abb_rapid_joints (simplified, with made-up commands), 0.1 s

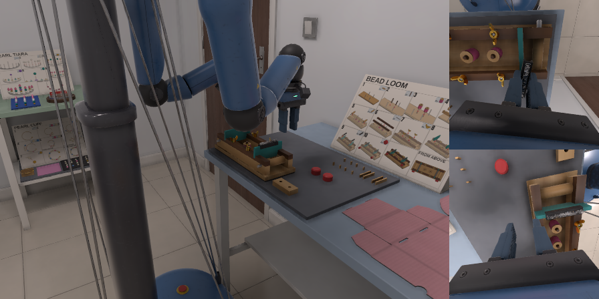R joints -29 10 103 0 -113 -61, 434 -21 145, 0 0 -100, -100 1 0, 32. L joints -9 -7 119 0 -113 -3, 379 167 132, 1 0 -100, 21 98 0, 14. Torso joints 747. Base. Camera -270 -829 515, 46 80 -39, 86 -51 -2
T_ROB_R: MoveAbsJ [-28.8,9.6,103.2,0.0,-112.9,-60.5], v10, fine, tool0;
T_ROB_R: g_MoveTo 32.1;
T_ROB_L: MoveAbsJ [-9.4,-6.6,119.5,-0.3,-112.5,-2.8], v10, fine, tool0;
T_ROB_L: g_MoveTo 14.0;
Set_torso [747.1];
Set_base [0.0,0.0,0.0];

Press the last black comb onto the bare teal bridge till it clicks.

T_ROB_L: MoveAbsJ [-10.1,-8.9,121.4,0.1,-112.6,6.1], v150, fine, tool0;
T_ROB_L: g_MoveTo 0.0;
Set_base [-0.1,0.0,0.0];
